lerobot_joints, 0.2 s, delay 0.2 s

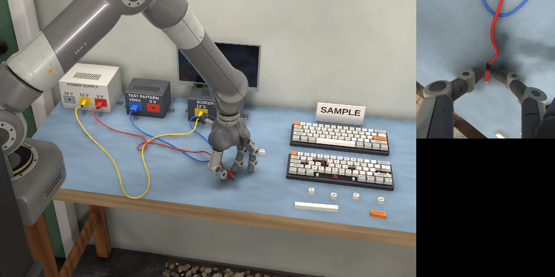R joints 47 48 -1 99 -8 37 -25, 446 -418 846, 1 -1 -100, 84 -54 2, 19, tips 0 -18 176, 30 126 155, 0 25 178, -30 61 181. Torso joints 814. Camera -733 -652 1822, 79 20 -58, 24 -97 0
{"j1.pos": 46.7, "j2.pos": 48.0, "j3.pos": -0.8, "j4.pos": 98.6, "j5.pos": -8.5, "j6.pos": 37.4, "j7.pos": -25.2, "grip.pos": 13, "thumb_x.pos": 0.0, "thumb_y.pos": -18.0, "thumb_z.pos": 176.0, "index_x.pos": 30.3, "index_y.pos": 125.9, "index_z.pos": 155.3, "middle_x.pos": 0.0, "middle_y.pos": 24.5, "middle_z.pos": 177.6, "ring_x.pos": -30.3, "ring_y.pos": 61.2, "ring_z.pos": 180.5, "t1.pos": 814.1}

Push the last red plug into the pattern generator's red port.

{"j1.pos": 44.5, "j2.pos": 46.4, "j3.pos": -1.2, "j4.pos": 99.0, "j5.pos": -8.3, "j6.pos": 39.9, "j7.pos": -23.0, "grip.pos": 13, "thumb_x.pos": 0.0, "thumb_y.pos": -18.9, "thumb_z.pos": 176.3, "index_x.pos": 30.3, "index_y.pos": 126.0, "index_z.pos": 155.2, "middle_x.pos": 0.0, "middle_y.pos": 24.6, "middle_z.pos": 177.6, "ring_x.pos": -30.3, "ring_y.pos": 92.8, "ring_z.pos": 172.9, "t1.pos": 814.3}
